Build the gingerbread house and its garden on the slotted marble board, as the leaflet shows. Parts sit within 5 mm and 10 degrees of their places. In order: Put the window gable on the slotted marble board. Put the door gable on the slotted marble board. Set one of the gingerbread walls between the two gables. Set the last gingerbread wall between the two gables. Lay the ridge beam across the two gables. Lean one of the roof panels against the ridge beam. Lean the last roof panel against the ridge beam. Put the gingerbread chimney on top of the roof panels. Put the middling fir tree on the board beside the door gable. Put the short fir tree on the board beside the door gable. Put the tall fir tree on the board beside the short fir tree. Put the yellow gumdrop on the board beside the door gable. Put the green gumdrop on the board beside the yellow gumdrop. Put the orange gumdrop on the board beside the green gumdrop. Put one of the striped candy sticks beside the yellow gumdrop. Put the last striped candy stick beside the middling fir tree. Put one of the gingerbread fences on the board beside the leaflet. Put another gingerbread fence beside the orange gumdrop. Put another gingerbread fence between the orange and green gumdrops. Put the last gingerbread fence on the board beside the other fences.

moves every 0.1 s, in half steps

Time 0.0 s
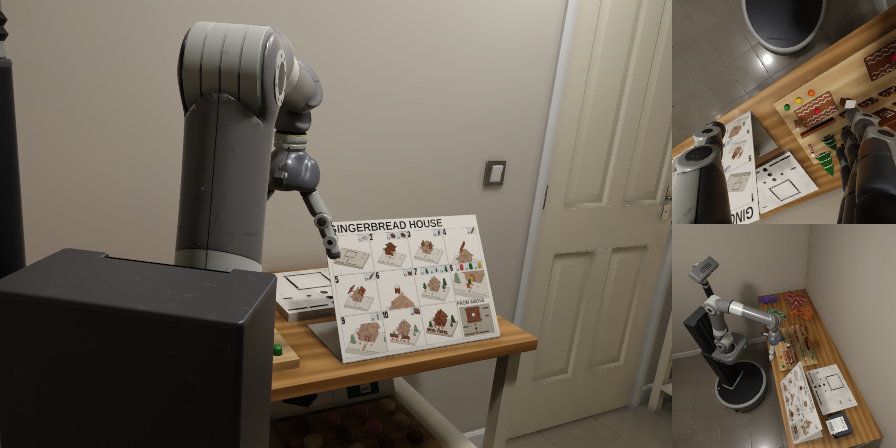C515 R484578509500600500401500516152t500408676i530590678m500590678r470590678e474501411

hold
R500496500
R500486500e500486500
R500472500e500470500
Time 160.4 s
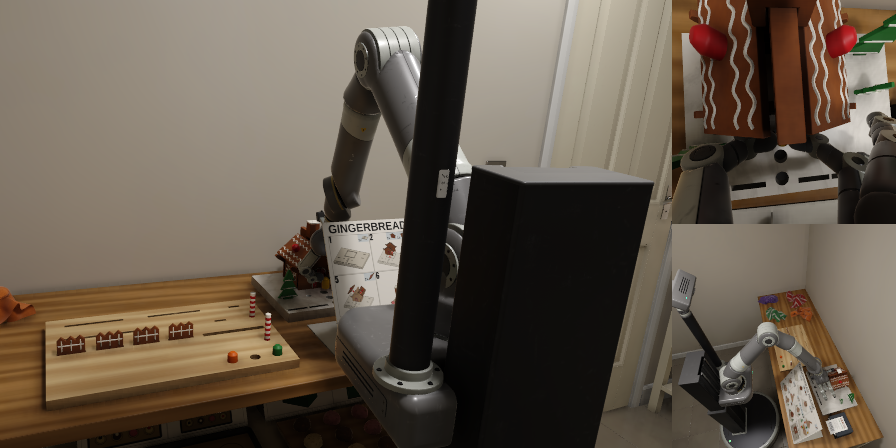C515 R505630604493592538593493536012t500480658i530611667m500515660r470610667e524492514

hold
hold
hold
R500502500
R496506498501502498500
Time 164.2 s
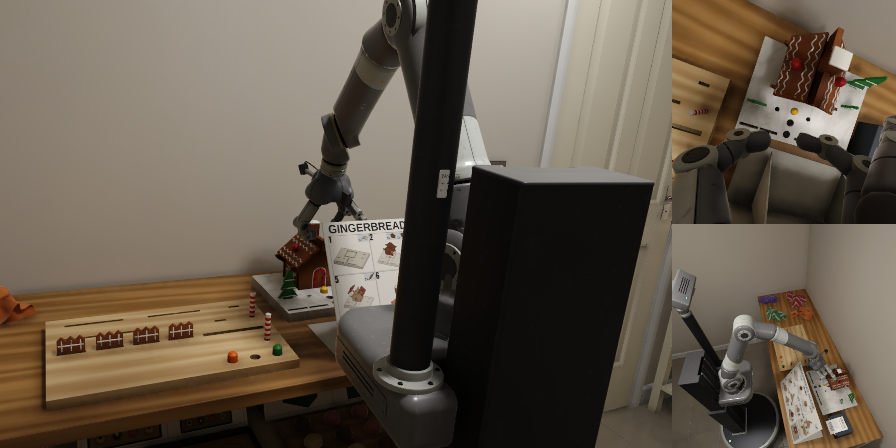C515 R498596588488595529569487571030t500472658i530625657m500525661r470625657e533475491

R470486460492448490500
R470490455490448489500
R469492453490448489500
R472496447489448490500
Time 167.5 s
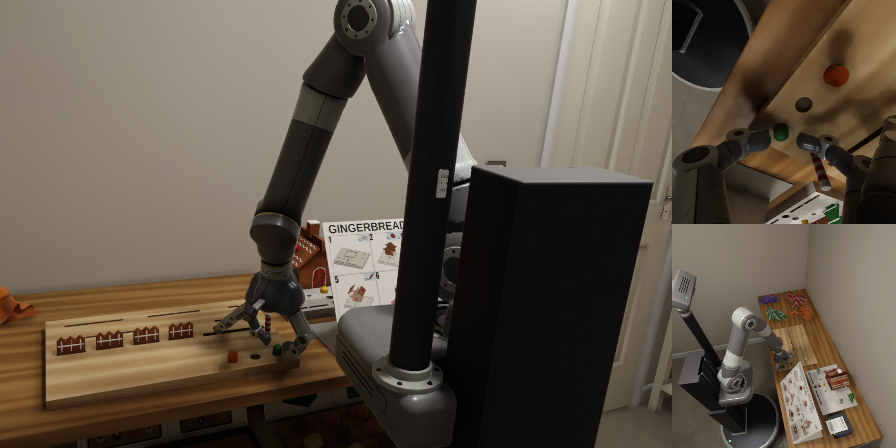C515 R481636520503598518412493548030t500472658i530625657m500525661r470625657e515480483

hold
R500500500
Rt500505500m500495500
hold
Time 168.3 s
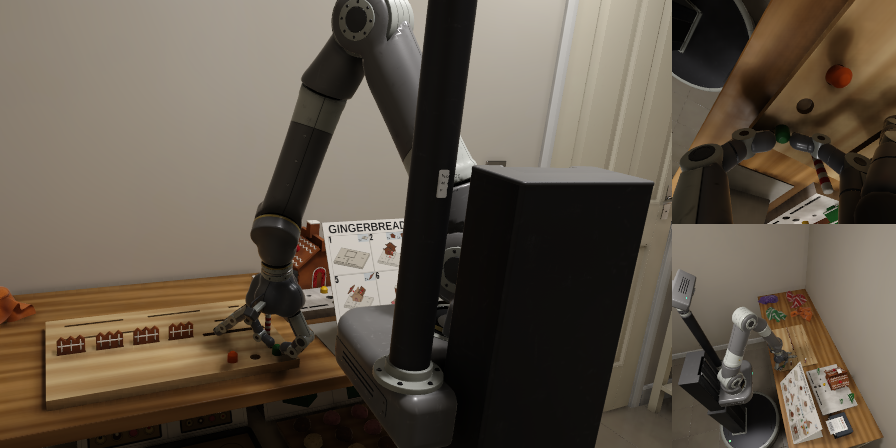C515 R481637519503598519412493548015t500478659i530625657m500516661r470625657e514480483

Rt500504499m500494499
Rt500500498i500499501m500498498
Rt500501498i500496503m500497497r500497503
Ri500495505r500495504
Rt500502499i500494505m500497499r500494505
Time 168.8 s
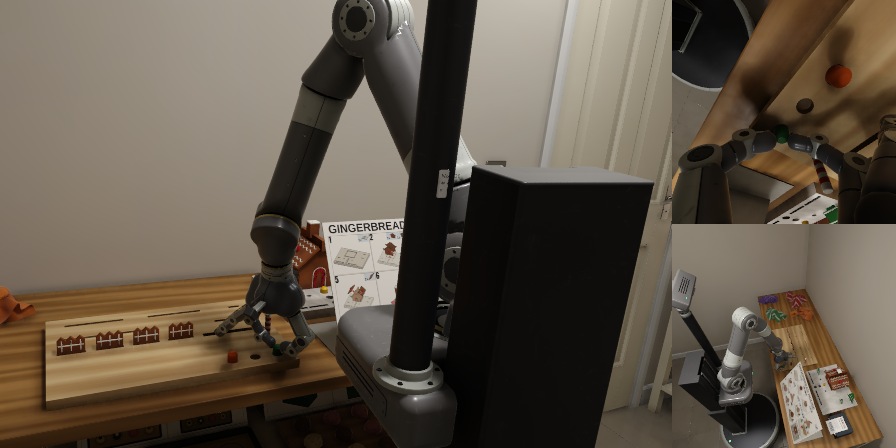C515 R481637519503598519412493548013t500479657i530621660m500514659r470622660e514480483

Ri500493506r500495504
Rr500494505
R500498500i500497502
R500486500i500501499r500497502
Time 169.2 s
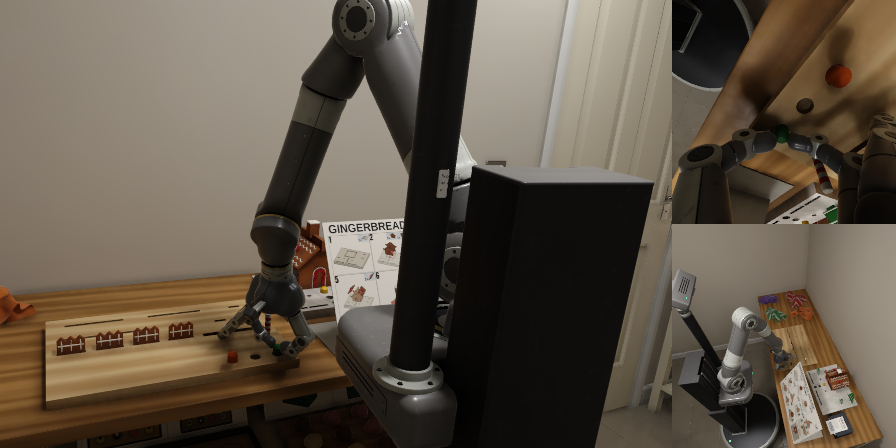C515 R481637519503598519412493548012t500479657i530615666m500514660r470615665e514480483

R500474500r500501499
R499468502i500499501r500501499
R498466504r500498501
R493456510i500498501
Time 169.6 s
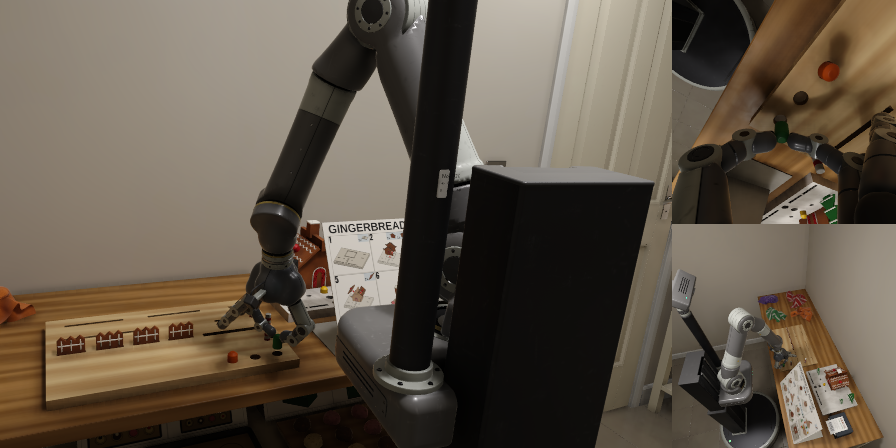C515 R481631520502598519412493548012t500479657i530616665m500514660r470615665e520476481

R488440516i500502499r500497502
R485420524i500502499r500498501
R482404529i500498501
R480392535i500499500
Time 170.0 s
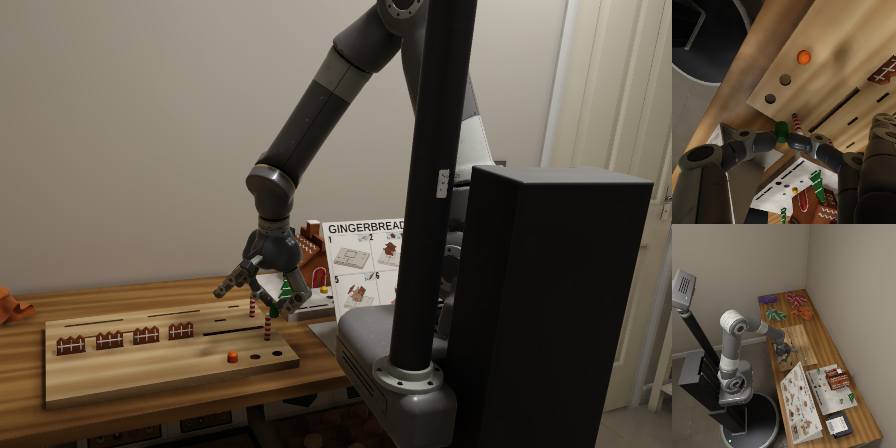C515 R478613525502598519412493548012t500479657i530615665m500514660r470610668e532471477

R478390538i500502499
R481398551
R482410562499498497500
R488430569499482497500
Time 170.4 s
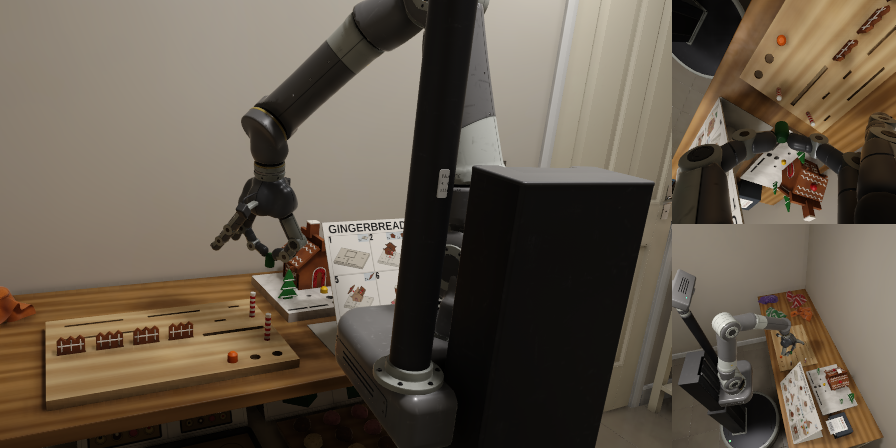C515 R474591535502598518412493547012t500479657i530614666m500514660r470610668e539469473

R493450576499464497500
R497468587501456498500
R502484596500452500500
R510498602500450500500
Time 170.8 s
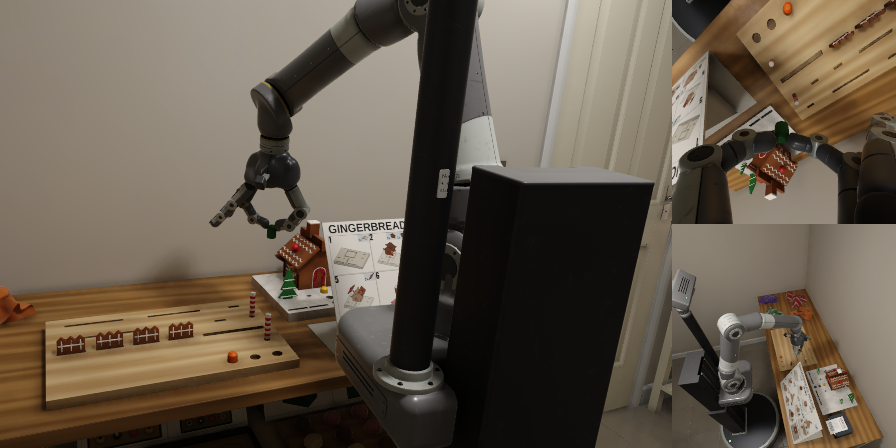C515 R473583554498598517402495517012t500479657i530615665m500514660r470610668e538471480

R520508604501448498500
R531518596501448498500
R540526585502448501500
R550534574502446501500
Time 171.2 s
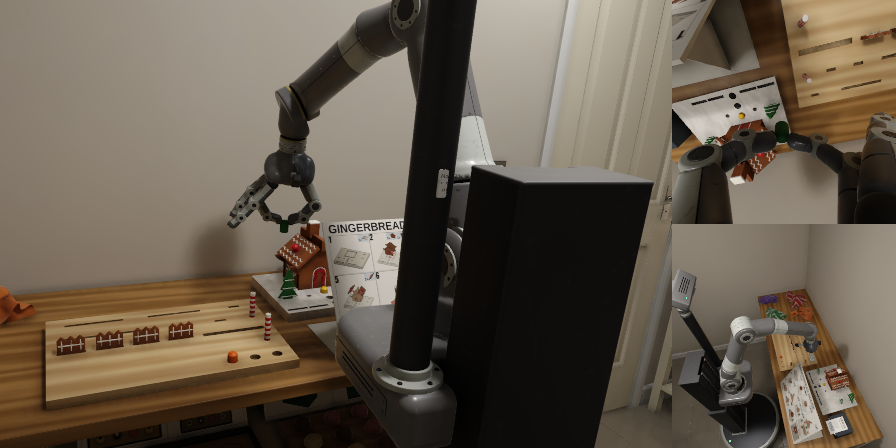C515 R479586575492599515403496477012t500479657i530615665m500514660r470610668e537475493

R559540567503446499500
R564548563503448499500
R564550556502450501500
R557544544500458500500
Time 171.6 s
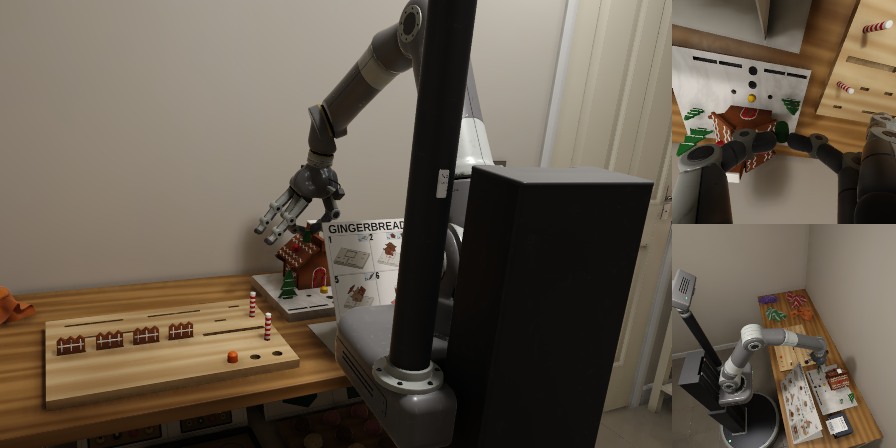C515 R492596589487599511420496440012t500479657i530615665m500514660r470610668e542480505

R548536533501466498500
R536534523503468499500
R527542517502472501500
R530568512502484501500
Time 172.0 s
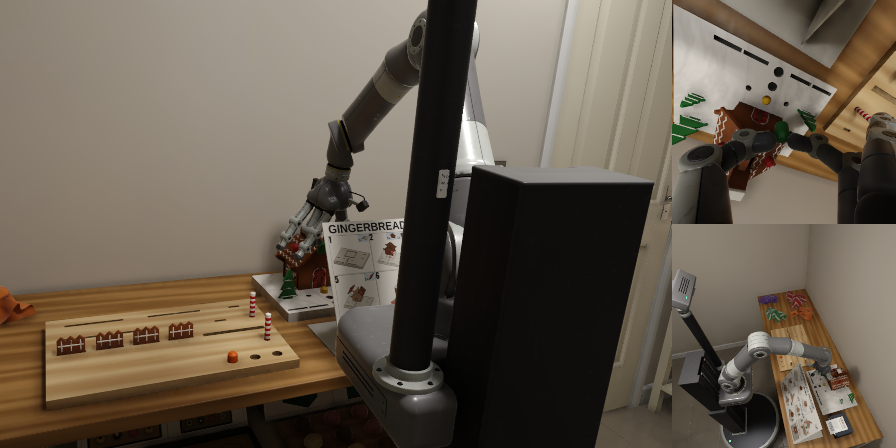C515 R501605595485599508438497422012t500479658i530615665m500514660r470610668e547484514

R532592508
R526594501500500500500
R519582498
R511562494
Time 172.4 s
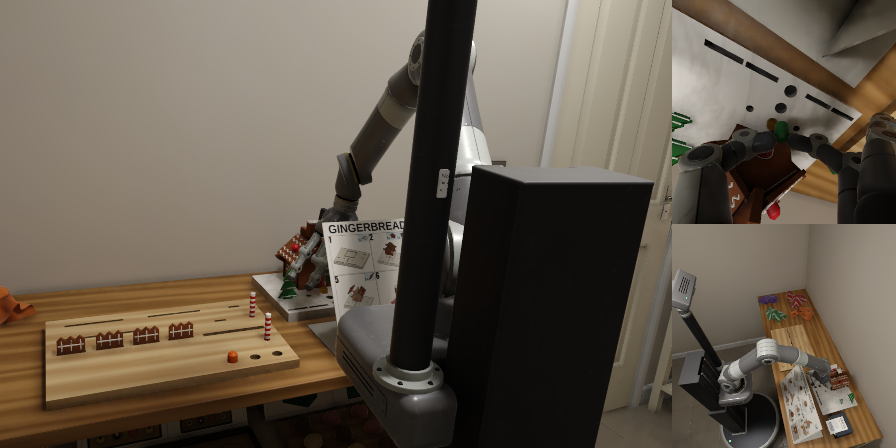C515 R506623596485599507439497420012t500479658i530615665m500514660r470610668e549492523

R507540494
R503518497
hold
hold
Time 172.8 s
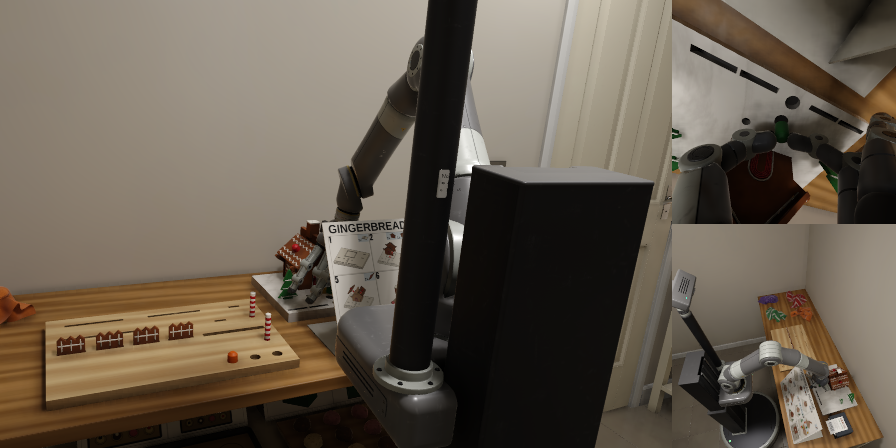C515 R508630595485599508439497421012t500479658i530615665m500514660r470610668e549494525

R500500500
R500506500
R502510501499500497500
R502510501497500497500
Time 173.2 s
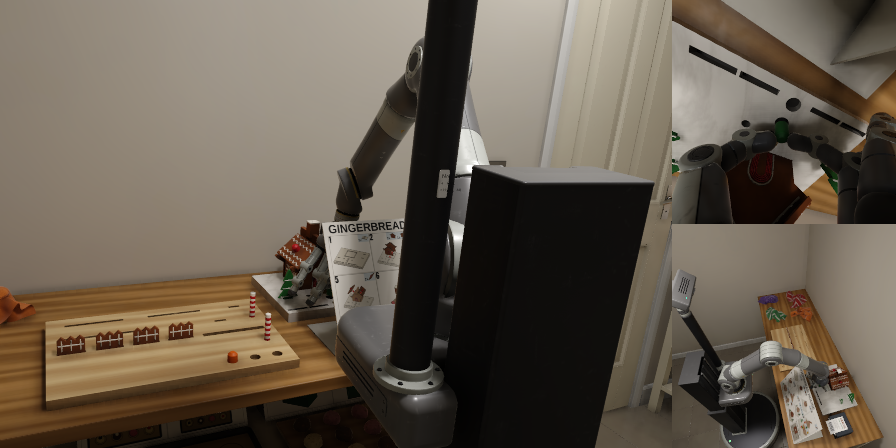C515 R508632595486599507439497421012t500479658i530615665m500514660r470610668e548494526

R500510500
R499510502
R500510500
R500512500
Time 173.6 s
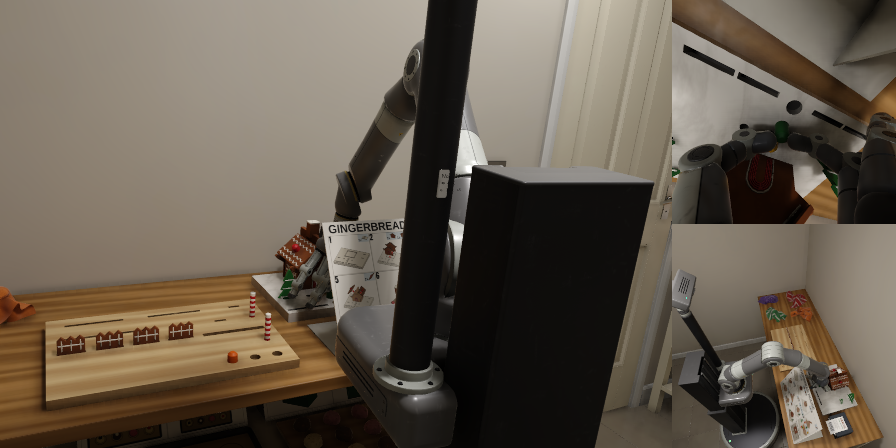C515 R508634595486599507439497421012t500479658i530615665m500514660r470610668e548496527

R500512500
R500510500
R500508500
hold
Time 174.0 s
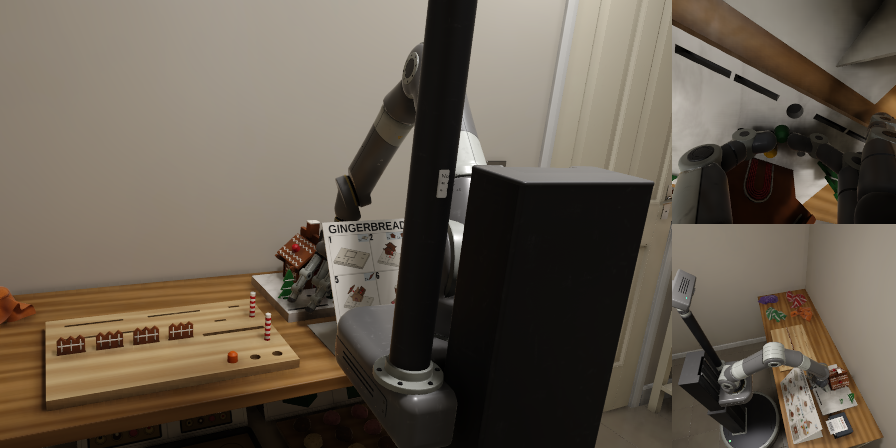C515 R508636595486599507439497421012t500479658i530615665m500514660r470610668e547497528

R500502500
hold
hold
R500498500t500501500i500501499
R500496500i500501500m500499500
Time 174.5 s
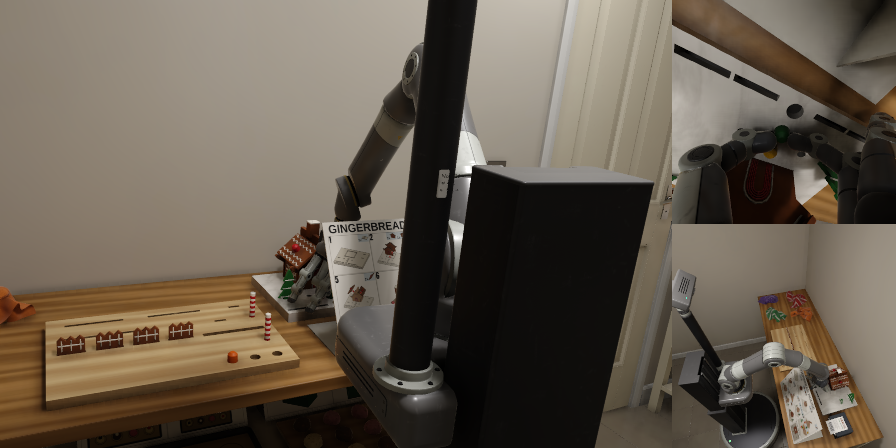C515 R508636595486599507439497421012t500479658i530614666m500514660r470610668e547497528

Rt500499500m500501500
R500496500t500497500i500501499m500503500
R500482500t500496500i500500501m500504500
R500462500t500493500i500505496m500510500r500507495
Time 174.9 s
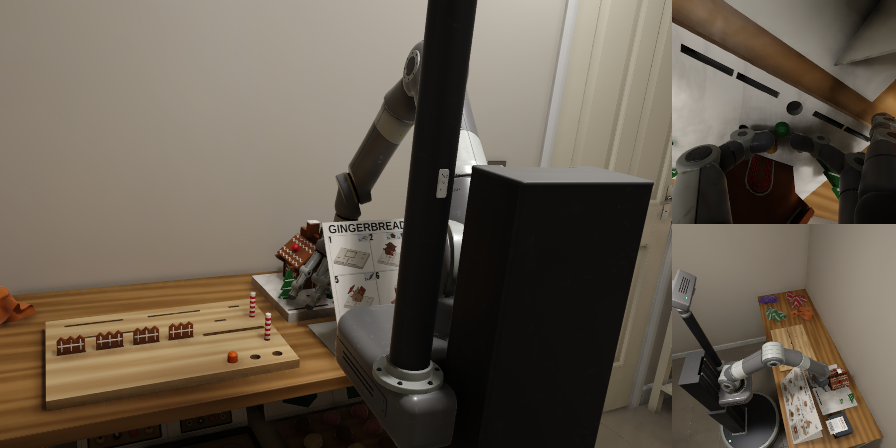C515 R508633595486599507439497421018t500476658i530616665m500517660r470611667e548496527

R501436498t500496500i500506495m500509500r500510493
R500414500i500505496r500510492
R498396499i500505496r500507494e503456451
R497388497i500505496r500505496e501456445
